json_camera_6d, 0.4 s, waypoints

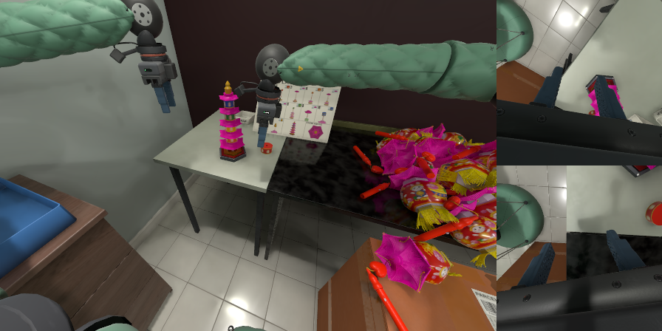R 43 -96 554, -9 76 64, 7 -64 77, 74. L -248 -188 517, 0 77 63, -4 -63 77, 46. Camera 476, 0 -77 -64
{"right": {"position": [0.043, -0.096, 0.554], "rotation": [-0.993, -0.119, -0.004, 0.073, -0.636, 0.768], "gripper": 0.074}, "left": {"position": [-0.248, -0.188, 0.517], "rotation": [-0.999, 0.026, -0.035, -0.043, -0.634, 0.772], "gripper": 0.046}}

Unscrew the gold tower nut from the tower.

{"right": {"position": [0.004, -0.084, 0.573], "rotation": [-0.776, -0.539, 0.327, 0.609, -0.506, 0.611], "gripper": 0.074}, "left": {"position": [-0.198, -0.247, 0.517], "rotation": [-0.870, -0.312, 0.383, 0.494, -0.558, 0.667], "gripper": 0.046}}
